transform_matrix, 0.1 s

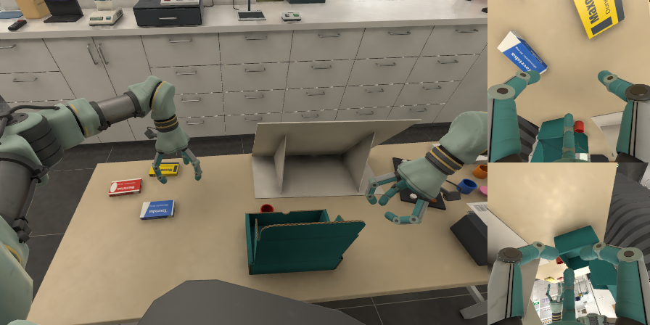R 493 -222 140, -22 45 -86, -82 39 42, 36, tips 0 -26 133, 23 13 132, -22 13 132. L 534 313 87, -16 -16 -97, 95 24 -19, 100, tips 0 58 147, 50 -29 147, -50 -29 147. Base. Camera 106 19 623, 68 16 -72, 23 -97 0
right matrix: -0.528 -0.819 -0.224 0.493 -0.801 0.394 0.450 -0.222 -0.281 0.417 -0.864 0.140; gripper: 0.036; thumb: 0.000 -0.026 0.133; index: 0.023 0.013 0.132; middle: -0.022 0.013 0.132
left matrix: -0.260 0.952 -0.160 0.534 0.959 0.236 -0.156 0.313 -0.110 -0.194 -0.975 0.087; gripper: 0.100; thumb: 0.000 0.058 0.147; index: 0.050 -0.029 0.147; middle: -0.050 -0.029 0.147
base: 0.000 0.000 0.000

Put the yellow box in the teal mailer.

right matrix: -0.528 -0.819 -0.224 0.493 -0.801 0.393 0.451 -0.221 -0.281 0.418 -0.864 0.139; index: 0.022 0.013 0.132; middle: -0.022 0.013 0.133
left matrix: -0.068 0.986 -0.153 0.546 0.991 0.049 -0.126 0.334 -0.117 -0.160 -0.980 0.086
